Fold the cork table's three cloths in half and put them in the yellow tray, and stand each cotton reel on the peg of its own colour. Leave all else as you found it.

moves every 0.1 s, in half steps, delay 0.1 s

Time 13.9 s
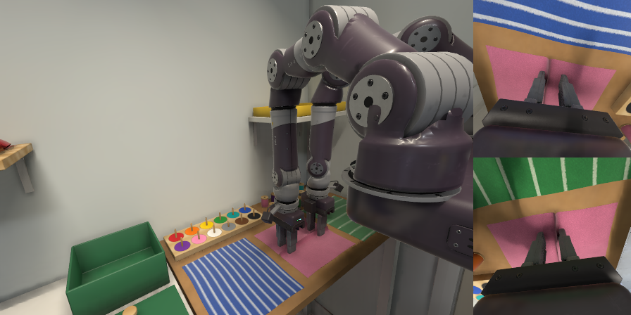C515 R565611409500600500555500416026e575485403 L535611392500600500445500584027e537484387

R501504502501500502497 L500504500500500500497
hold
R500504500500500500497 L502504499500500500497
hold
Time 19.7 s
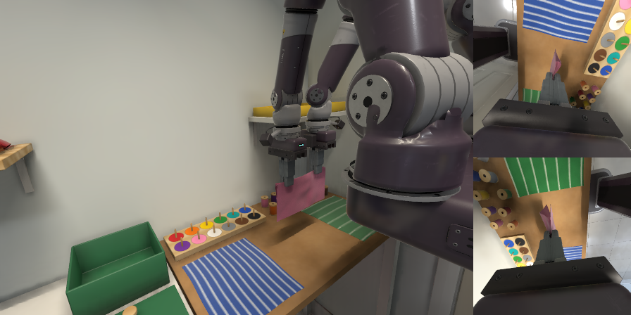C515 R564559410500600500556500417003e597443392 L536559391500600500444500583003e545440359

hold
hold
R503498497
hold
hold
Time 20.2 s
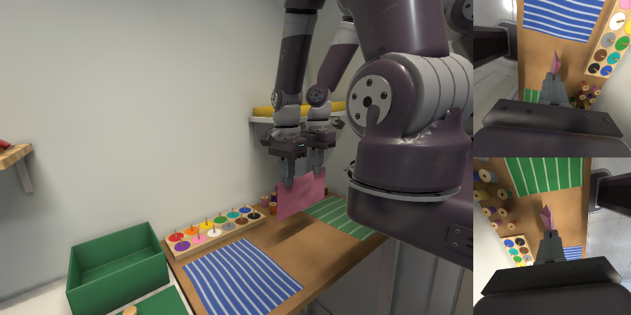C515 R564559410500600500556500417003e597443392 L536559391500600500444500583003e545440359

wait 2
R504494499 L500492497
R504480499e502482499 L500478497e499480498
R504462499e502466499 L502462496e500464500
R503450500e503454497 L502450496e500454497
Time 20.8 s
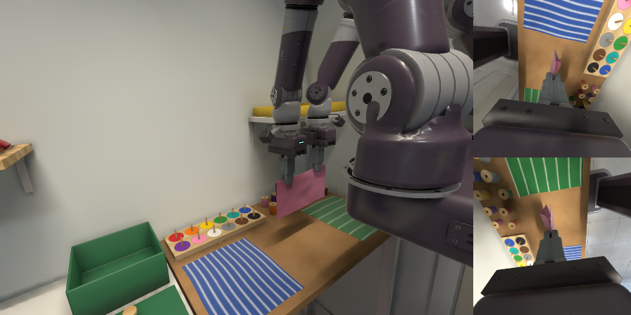C515 R564556410500600500556500417003e598442391 L536556391500600500444500583003e545439359

R503450500e503454497 L499450496e500454494
R502452499e502456499 L499452496e500456497
R503456497e500456500 L500456497e500458500
R503460500e498460501 L500462497e498460504
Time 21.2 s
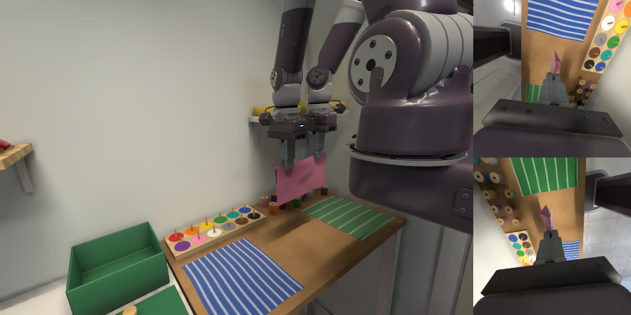C515 R564546410500600499556500417003e598432391 L536545391500600500444500583003e545429358

R503472500e493468504 L500474497e498468510
L502488496
hold
hold
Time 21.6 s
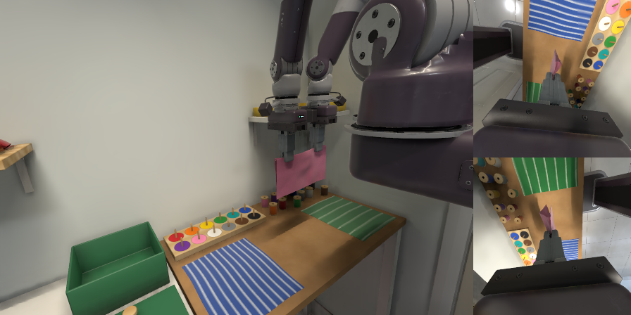C515 R564541410500600499556500417003e597426392 L536541391500600500444500583003e545422359

hold
hold
R512486505504500502500 L507486505503500503500
R520470514508500504500 L516470513507500505500
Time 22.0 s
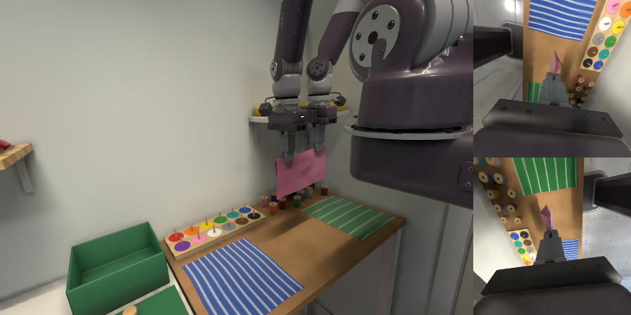C515 R564541410500600500556500417003e597426392 L536541391500600500444500583003e545423359

R528454521510500505500 L524456519510500505500
R533446527511500507500 L531446524511500507500
R536442530514500507500 L533442527511500509500
R536442533514500507500 L532440528511500509500
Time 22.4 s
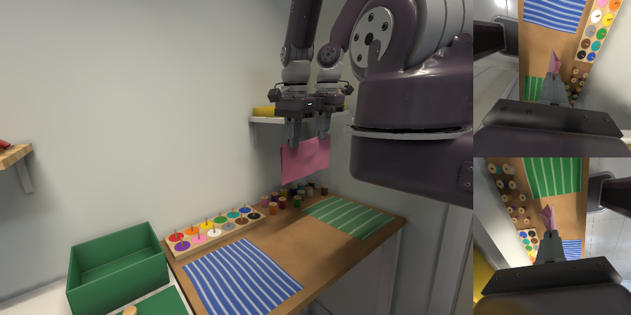C515 R569532415494600507556509418003e606420389 L541532396495600508444491582003e550418354

R534440531514500507500 L530440529512500508500
R534440531514502507500e552468474 L530442529512500508500e513490478
R534442531515502505500 L532442528512502508500
R534442531515500505500 L530440527512500508500
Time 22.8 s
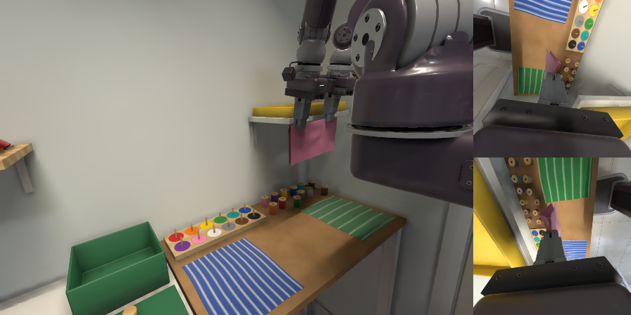C515 R576519422488598516555520419003e619413383 L548519403489598516445480581003e555414346

R534440531514500507500 L530440527513500510500
R533438530514502507500 L529438528513500510500
R530436529515502505500 L525438526513500510500
R526434530516500507500 L522436526515500511500
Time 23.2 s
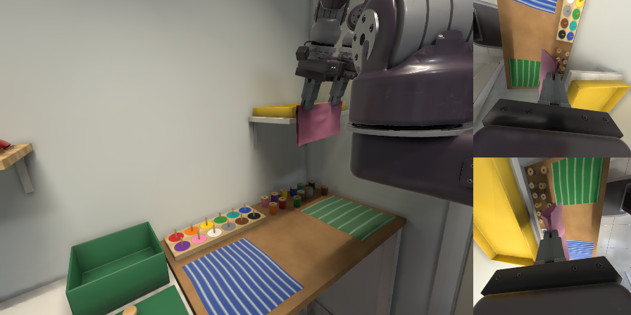C515 R583507428482595525553531421003e630409376 L555507409483595526447469579003e559411340

R523434530518500509500 L519432526516500513500
R520432527519502510500 L516432525516500513500
R520430527519502510500 L515432524518500511500
R519432528519500510500 L515432524518500511500
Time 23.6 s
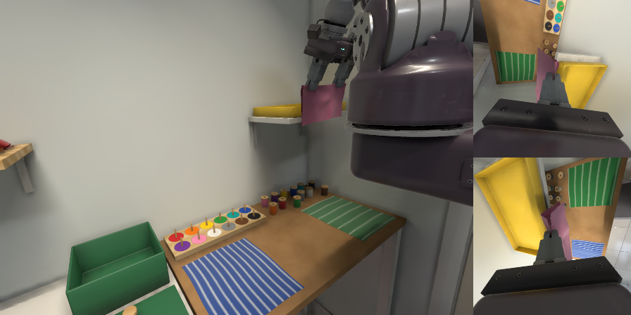C515 R587493434474589537550545426003e638407367 L559493415476590537450456574003e560409335

R516438534518500509500 L512438529515498511500
R511448541514502507500 L507446536513498510500
R503462550510502505500 L498462547509500508500
R494476558507500502500 L490476553506500508500
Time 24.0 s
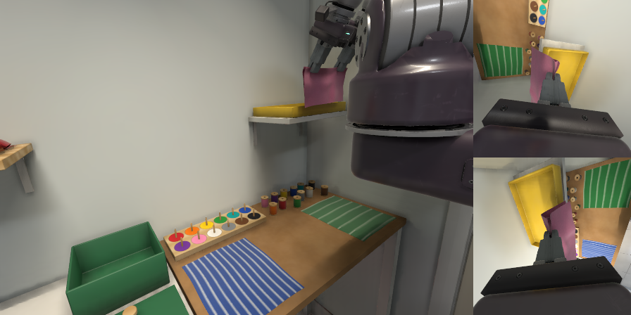C515 R590481441468583546547556431003e642406360 L562481422470584546453445569003e561408334

R486488567 L482488562
R481496571503502500500 L478494566
R480500572 L473500567
R476500570 L472502566
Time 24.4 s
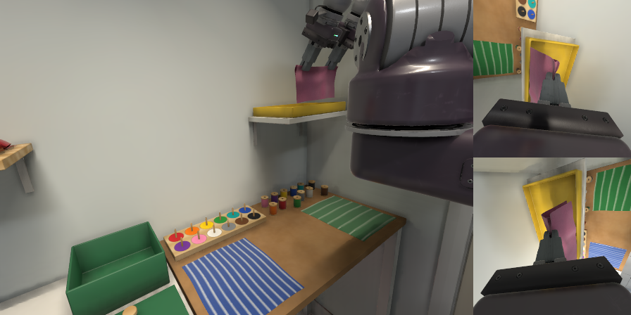C515 R587479455468582547546557432003e636405369 L559479436468582547454443568003e563410343

R472502566 L468502561
R468506564 L464504560
R462508561 L460506558
R461508559 L457508555
